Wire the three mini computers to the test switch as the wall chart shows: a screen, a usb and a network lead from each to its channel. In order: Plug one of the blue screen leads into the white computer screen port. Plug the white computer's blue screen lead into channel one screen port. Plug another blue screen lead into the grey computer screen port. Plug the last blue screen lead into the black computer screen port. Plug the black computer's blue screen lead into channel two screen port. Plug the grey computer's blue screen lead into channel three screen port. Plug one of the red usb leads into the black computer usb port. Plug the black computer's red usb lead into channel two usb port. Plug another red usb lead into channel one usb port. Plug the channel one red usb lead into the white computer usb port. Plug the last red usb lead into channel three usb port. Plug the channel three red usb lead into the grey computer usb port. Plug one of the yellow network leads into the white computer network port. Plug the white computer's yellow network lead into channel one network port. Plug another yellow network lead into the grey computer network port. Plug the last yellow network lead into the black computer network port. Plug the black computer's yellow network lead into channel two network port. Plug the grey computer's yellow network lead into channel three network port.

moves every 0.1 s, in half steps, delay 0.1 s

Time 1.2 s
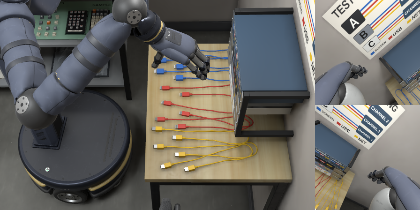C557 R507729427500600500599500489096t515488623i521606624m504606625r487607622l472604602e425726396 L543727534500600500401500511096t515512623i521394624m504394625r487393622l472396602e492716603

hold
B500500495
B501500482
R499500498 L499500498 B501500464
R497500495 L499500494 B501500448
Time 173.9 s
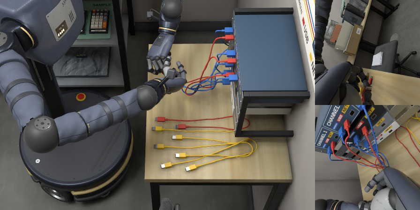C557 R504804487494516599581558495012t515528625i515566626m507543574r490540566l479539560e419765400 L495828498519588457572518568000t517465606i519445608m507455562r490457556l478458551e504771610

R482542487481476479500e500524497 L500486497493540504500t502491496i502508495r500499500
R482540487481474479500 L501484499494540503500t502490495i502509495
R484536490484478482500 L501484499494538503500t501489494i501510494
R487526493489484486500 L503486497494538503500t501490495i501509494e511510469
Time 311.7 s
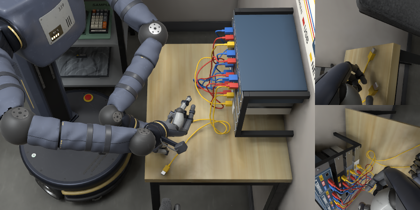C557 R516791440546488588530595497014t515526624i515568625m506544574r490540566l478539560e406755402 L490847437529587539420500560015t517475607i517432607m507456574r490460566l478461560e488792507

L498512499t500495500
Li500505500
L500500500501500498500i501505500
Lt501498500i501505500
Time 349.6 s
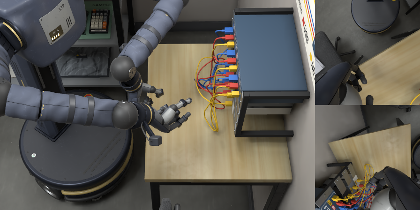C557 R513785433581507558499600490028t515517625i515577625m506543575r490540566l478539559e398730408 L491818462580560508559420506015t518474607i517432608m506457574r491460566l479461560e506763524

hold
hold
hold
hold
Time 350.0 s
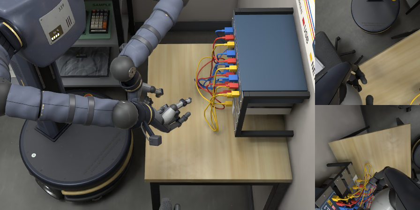C557 R513785433581507558498600490028t515517625i515577625m506543575r490540566l478539559e398730408 L491818462580560508559420506015t518474607i517432608m506457574r491460566l479461560e506763524

hold
hold
hold
hold
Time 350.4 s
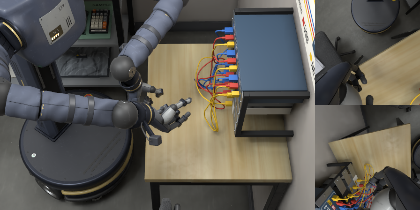C557 R513785433581507558498600490028t515517625i515577625m506543575r490540566l478539559e398730408 L491818462580560508559420506015t518474607i517432608m506457574r491460566l479461560e506763524

done
